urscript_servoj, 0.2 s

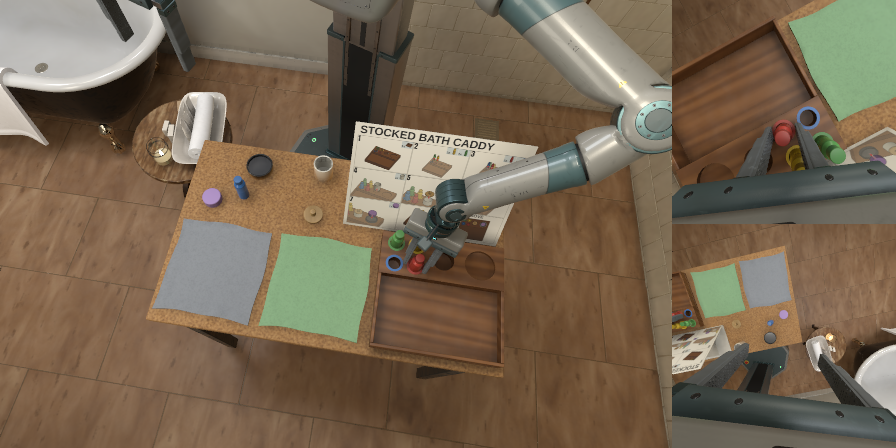R joints 111 39 -86 120 -68 96 -97, 478 -158 1300, 0 0 -100, 0 -100 0, 128. L joints 70 73 -115 118 44 -49 66, 448 432 864, 24 0 -97, 1 -100 0, 42. Torso joints 871. Base. Camera 824 390 1858, -34 -17 -92, -49 87 2
servoj([1.9341, 0.6867, -1.5085, 2.0978, -1.1823, 1.6776, -1.7002]) # right
rq_move(0) # right
servoj([1.2256, 1.2715, -2.0092, 2.0682, 0.7745, -0.8585, 1.1558]) # left
rq_move(172) # left
set_torso([0.871])
set_base([0.000, 0.000, 0.0000])

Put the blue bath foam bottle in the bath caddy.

servoj([1.9683, 0.7437, -1.4794, 2.2723, -1.1149, 1.6512, -1.5800]) # right
servoj([1.3314, 1.3255, -2.0164, 2.1498, 0.8564, -0.9310, 1.1057]) # left
set_base([0.000, 0.000, 0.0001])
